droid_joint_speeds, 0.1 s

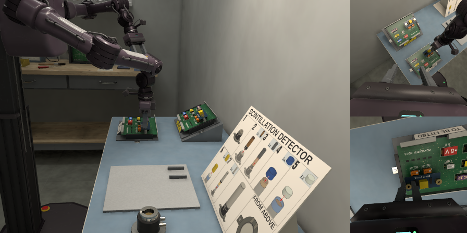R joints 63 18 -86 72 -77 -23 145, 481 -59 866, 0 0 -100, 8 100 0, 15. L joints 98 75 -90 127 -66 0 -78, 469 211 1139, 38 -33 -87, -65 -76 0, 60. Torso joints 844. Base. Camera 439 -1280 1321, 14 94 -32, 99 -13 4

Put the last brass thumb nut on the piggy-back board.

[0.24, -0.03, -0.37, 0.02, 0.11, 0.29, -1.70, 0.73, 0.00, 0.01, 0.00, 0.01, 0.00, 0.00, 0.00, 0.46, 0.000, 0.000, 0.000, 0.00]
